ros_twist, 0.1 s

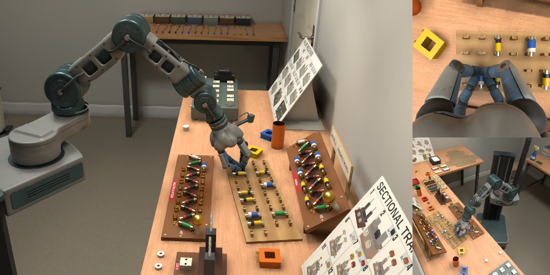R 550 -383 32, 33 -31 -89, -94 -8 -32, 10, tips 0 -10 152, 8 0 151, 0 19 156, -20 0 156. Base. Camera -587 -1161 794, 70 57 -44, 64 -77 1

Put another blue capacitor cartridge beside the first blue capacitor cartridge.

twist: {linear: {x: 0.000, y: 0.000, z: 0.070}, angular: {x: 0.00, y: 0.00, z: 0.00}}
gripper: {position: 0.000}
thumb: {thumb_x: 0.000, thumb_y: 0.000, thumb_z: 0.000}
index: {index_x: 0.000, index_y: 0.000, index_z: 0.000}
middle: {middle_x: 0.000, middle_y: 0.000, middle_z: 0.000}
ring: {ring_x: 0.000, ring_y: 0.000, ring_z: 0.000}
cmd_vel: {linear: {x: 0.000, y: 0.000}, angular: {z: 0.00}}
